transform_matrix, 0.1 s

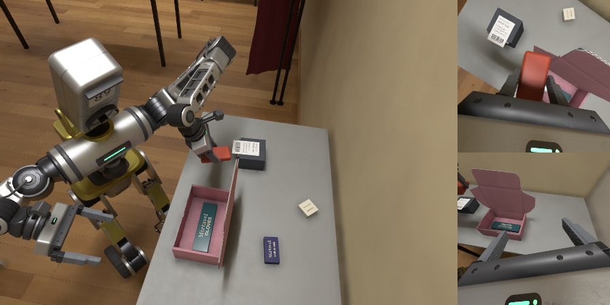R 353 -170 327, 65 60 -46, 74 -63 23, 110. L 318 237 275, 21 40 -89, 82 -57 -7, 53. Base. Camera 742 -166 977, -43 48 -77, 72 70 3
right matrix: 0.148 0.743 0.653 0.353 0.492 -0.628 0.603 -0.170 0.858 0.232 -0.459 0.327; gripper: 0.110
left matrix: 0.539 0.816 0.210 0.318 0.713 -0.575 0.402 0.237 0.448 -0.067 -0.891 0.275; gripper: 0.053
base: 0.000 0.000 0.000

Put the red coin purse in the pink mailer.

right matrix: 0.148 0.743 0.653 0.353 0.492 -0.628 0.603 -0.170 0.858 0.231 -0.458 0.327
left matrix: 0.608 0.746 0.271 0.331 0.656 -0.664 0.357 0.200 0.446 -0.040 -0.894 0.233; gripper: 0.051
